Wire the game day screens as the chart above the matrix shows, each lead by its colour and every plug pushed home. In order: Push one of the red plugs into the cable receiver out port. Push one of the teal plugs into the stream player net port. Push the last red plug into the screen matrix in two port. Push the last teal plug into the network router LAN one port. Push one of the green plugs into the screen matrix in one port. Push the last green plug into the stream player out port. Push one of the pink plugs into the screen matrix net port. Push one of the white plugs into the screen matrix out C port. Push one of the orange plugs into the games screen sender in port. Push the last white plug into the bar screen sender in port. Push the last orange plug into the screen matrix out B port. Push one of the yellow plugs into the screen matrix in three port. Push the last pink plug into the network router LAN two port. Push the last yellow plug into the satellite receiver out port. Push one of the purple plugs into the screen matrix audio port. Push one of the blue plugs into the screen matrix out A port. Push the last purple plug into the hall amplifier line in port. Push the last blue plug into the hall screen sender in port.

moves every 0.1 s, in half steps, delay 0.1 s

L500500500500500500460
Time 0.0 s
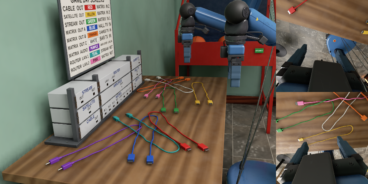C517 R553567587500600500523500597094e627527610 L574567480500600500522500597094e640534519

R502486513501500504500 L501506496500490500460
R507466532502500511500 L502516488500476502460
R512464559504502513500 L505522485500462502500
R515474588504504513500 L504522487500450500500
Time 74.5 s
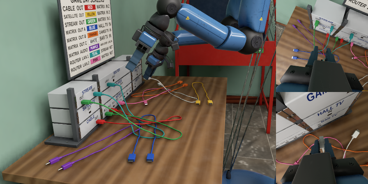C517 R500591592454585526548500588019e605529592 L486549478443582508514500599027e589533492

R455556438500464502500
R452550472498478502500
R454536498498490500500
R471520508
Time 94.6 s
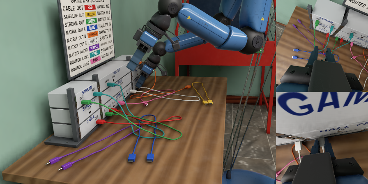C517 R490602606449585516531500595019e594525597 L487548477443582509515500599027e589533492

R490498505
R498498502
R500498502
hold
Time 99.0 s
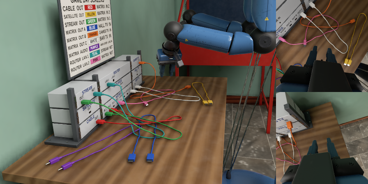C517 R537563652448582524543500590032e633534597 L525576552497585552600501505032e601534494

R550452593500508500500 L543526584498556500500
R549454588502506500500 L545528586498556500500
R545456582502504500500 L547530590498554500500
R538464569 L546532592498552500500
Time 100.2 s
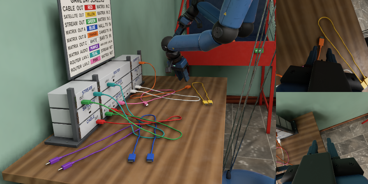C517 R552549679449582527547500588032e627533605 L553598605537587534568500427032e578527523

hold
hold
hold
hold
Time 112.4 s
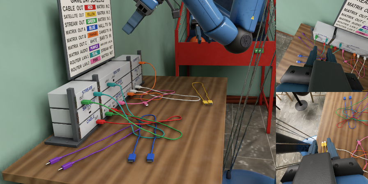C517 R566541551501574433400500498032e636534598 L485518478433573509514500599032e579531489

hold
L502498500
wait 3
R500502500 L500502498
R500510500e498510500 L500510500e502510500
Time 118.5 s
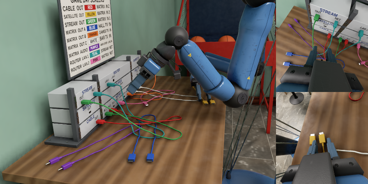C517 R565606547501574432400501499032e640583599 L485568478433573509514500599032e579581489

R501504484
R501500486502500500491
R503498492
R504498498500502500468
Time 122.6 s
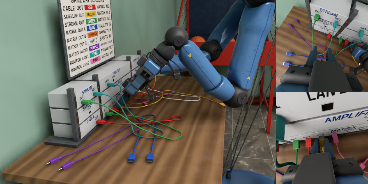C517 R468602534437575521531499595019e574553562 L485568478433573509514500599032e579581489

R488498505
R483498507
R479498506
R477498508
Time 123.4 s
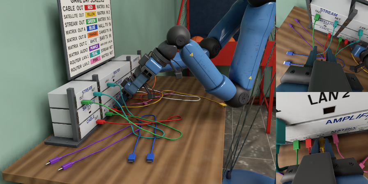C517 R468602534439577521531499595019e572550562 L486567478432573509514500599032e579581489

R479500506
R490500505
R492500503
hold
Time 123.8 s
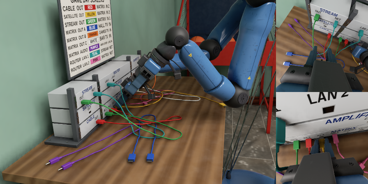C517 R468602534438575521531499595019e573552562 L485568478433573509514500599032e579581489

hold
hold
R498500502
R506500501
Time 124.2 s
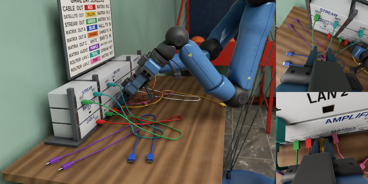C517 R468601534437575521531500595019e574552562 L485568478433573509514500599032e579581489

R514502497
R518502496
R512498495
hold
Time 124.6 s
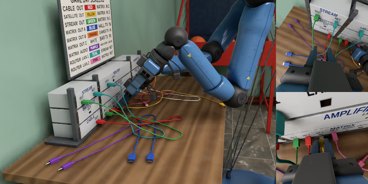C517 R471602533436574521531500595019e576555563 L485568478433573509514500599032e579581489

hold
hold
R492500503
R486502505500500498500
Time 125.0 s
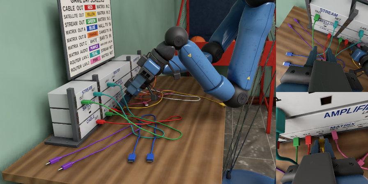C517 R470602533437574521531499595019e576554563 L485568478433573509514500599032e579581489

R486500505
R488500503
R488500503
R488498505
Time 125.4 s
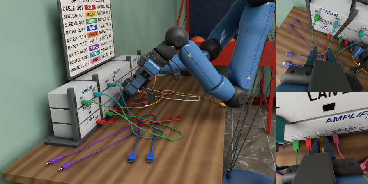C517 R468602534438575521531499595019e573551562 L485568478433573509514500599032e579581489

R485498507
hold
hold
R496498502
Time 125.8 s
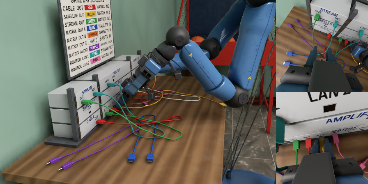C517 R468602534438576521531499595019e573551562 L486568478432573509514500599032e579581489

R504498500
R512496497
R518496496
R514496495
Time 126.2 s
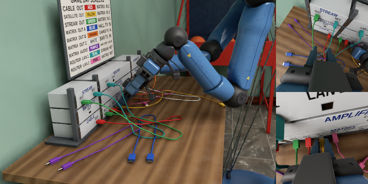C517 R470602534437575521531499595019e575554563 L485568478433573509514500599032e579581489

hold
hold
hold
hold
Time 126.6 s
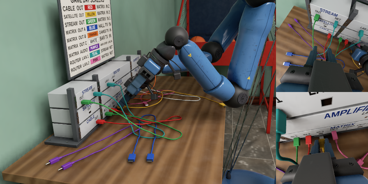C517 R471602533437575521531499595019e576554563 L485568478433573509514500599032e579581489

hold
R494498501498500500500
R488498503
R486498505498502500500
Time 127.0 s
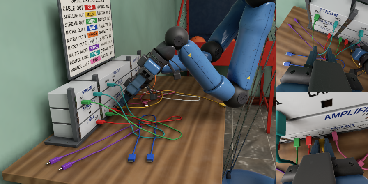C517 R469601533437575520531500595019e575553563 L485568478433573509514500599032e579581489

R488498505
R488498505
R490498505
R492500503
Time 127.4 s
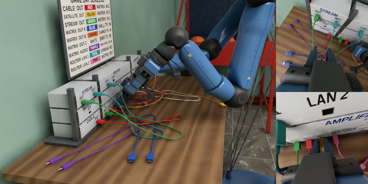C517 R468601534438576520531500595019e573551562 L485568478433573509514500599032e579581489

R492500503
hold
hold
R490498505502500502500
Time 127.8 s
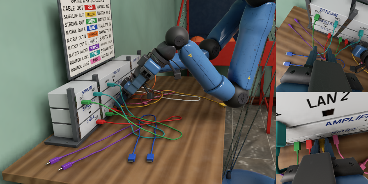C517 R467601534438576520531500595019e572551562 L485568478433573509514500599032e579581489

R486498505502498504500
R486498505
hold
hold
R490500503
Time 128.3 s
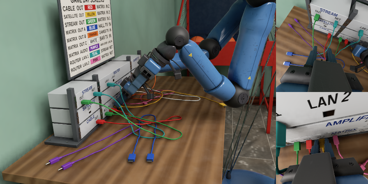C517 R467601534438576520531500595019e572551562 L486568478432573509514500599032e579581489

R492500503500502502500
R488500505
R483500507
R481500506
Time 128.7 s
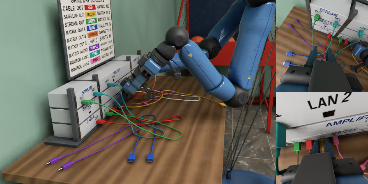C517 R467601534438576520531500595019e571550562 L486568478432573509514500599032e579581489

R481500506
R483500507
R486500505
R496500502
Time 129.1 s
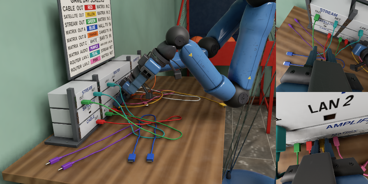C517 R466601535438576520531500595019e571549562 L486568478432573509514500599032e579581489

R508500499
R510500497
hold
hold
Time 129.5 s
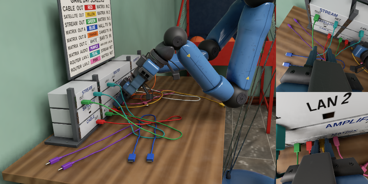C517 R466601535437575520531501595019e573552563 L484568478433573509514500599032e579581489

hold
R508500499500500498510
R508500499500500498508
hold
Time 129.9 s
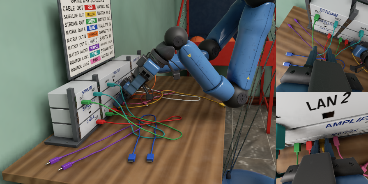C517 R466601535436574520531501595019e573552563 L485568478433573509514500599032e579581489

hold
hold
hold
R502498498
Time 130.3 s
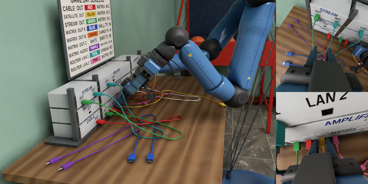C517 R467601534437575520531500595027e573552563 L485568478433573509514500599032e579581489

R510492497
R525484492
R541476487
R552466484500498500500
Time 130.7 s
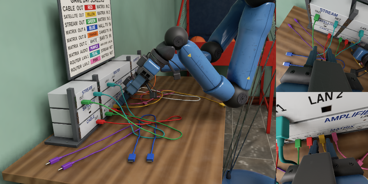C517 R472598533437575520531500595027e577556563 L485568478433573509514500599032e579581489

R557454487500484498500
R559442493501466494500
R542438506501454492500
R523438516499446492500
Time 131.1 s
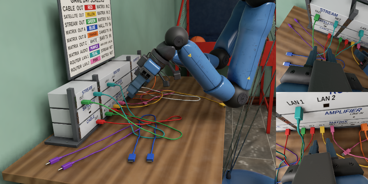C517 R484586531437577506509500600027e586565568 L485568478433573510514500599032e579581489

R512442521499442492500
R510448525501442490500
R512456529503442490500
R513462535505442492500
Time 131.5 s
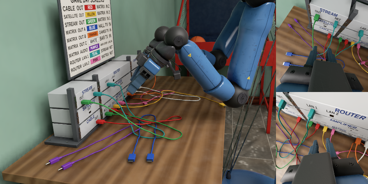C517 R487575536445581480466500594027e583566576 L485568478433573509514500599032e579581489

R517474542505442492500
R518486544505442492500
R520500544505442492500
R520514544507444493500
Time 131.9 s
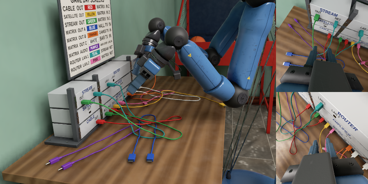C517 R491572545463585463429500570027e579565584 L485568478433573509514500599032e579581489

R517528540506444495500
R515538533506442495500
R514548527508442495500
R510554523510444497500
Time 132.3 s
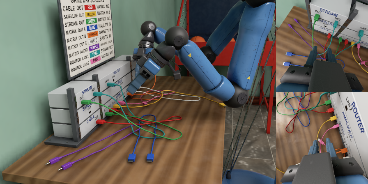C517 R495578552482588456408500538027e576563588 L485568478433573509514500599032e579581489

R510560519508446499500
R511566517508450499500
R507566511506466501500
R506558503504480500500
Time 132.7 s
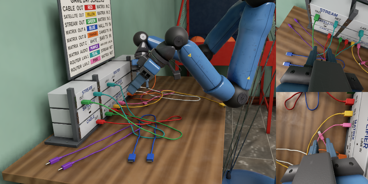C517 R497594556501591458400501499027e573561590 L485568478433573509514500599032e579581489

R504536498
hold
hold
hold
hold
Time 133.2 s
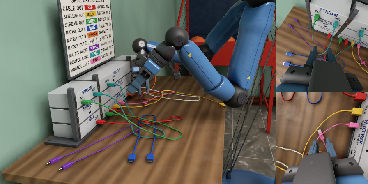C517 R497599556503591459400501495027e573561590 L485568478433573509514500599032e579581489

R495510510514500501504
R492522517528500502500
R490526519532502503500
R490526519530502503500
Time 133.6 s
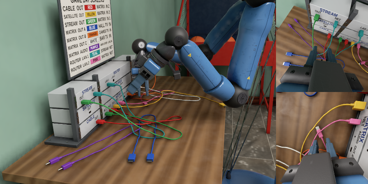C517 R496603559502597474400500495027e572560587 L485568478433573509514500599032e579581489

R495528512518500502500
R500530504
R500520502
R500506498
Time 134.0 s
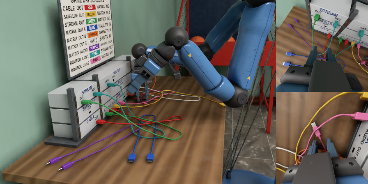C517 R495609561501598482400500495031e572560586 L485568478433573509514500599032e579581489

R503498488500496500500
R506498478500492500500
R508500475500490500500
R508500473500490500500
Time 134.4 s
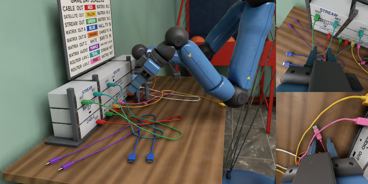C517 R496609557502598482400500490031e572560584 L485568478433573509514500599032e579581489

R508498473500490500500
R508498475500490500500
R508500475500490500500
R508500473500490500500
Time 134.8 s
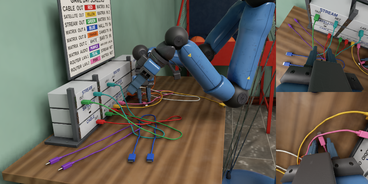C517 R498609551503598483402500483031e573559582 L485568478433573509514500599032e579581489

R506500474500490500500
R506498476500492500500
R505498484500494500500
R502500496498498500500
